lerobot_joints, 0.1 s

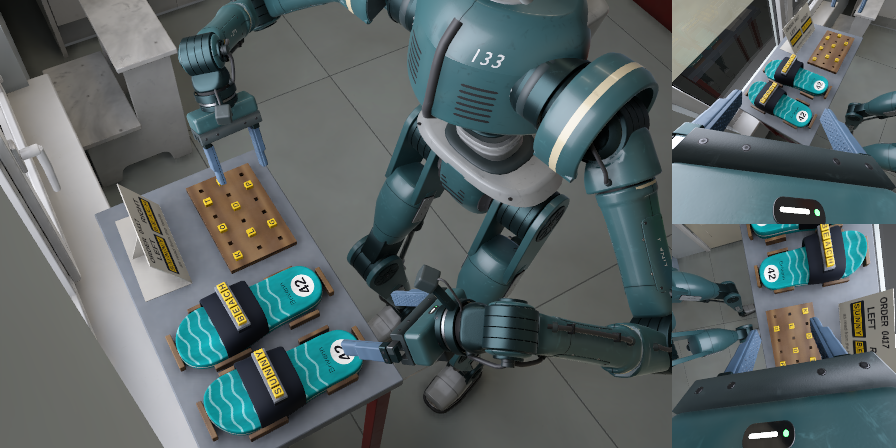R joints 26 51 -21 121 -99 93 -35, 388 -203 205, 7 46 -89, 99 -16 0, 70. L joints 23 52 -8 119 93 -77 131, 439 200 294, 31 -72 -62, -95 -19 -26, 110. Torso joints 466. Base. Camera 772 495 1179, -37 -43 -83, -77 64 1
{"right_j1.pos": 26.2, "right_j2.pos": 51.5, "right_j3.pos": -21.4, "right_j4.pos": 121.2, "right_j5.pos": -98.8, "right_j6.pos": 93.0, "right_j7.pos": -35.2, "right_grip.pos": 63, "left_j1.pos": 23.2, "left_j2.pos": 52.3, "left_j3.pos": -8.0, "left_j4.pos": 118.5, "left_j5.pos": 92.7, "left_j6.pos": -76.9, "left_j7.pos": 131.0, "left_grip.pos": 100, "t1.pos": 466.0, "forward.pos": 0.0, "left.pos": 0.0, "turn_left.pos": 0.0}

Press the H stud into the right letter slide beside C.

{"done": true}
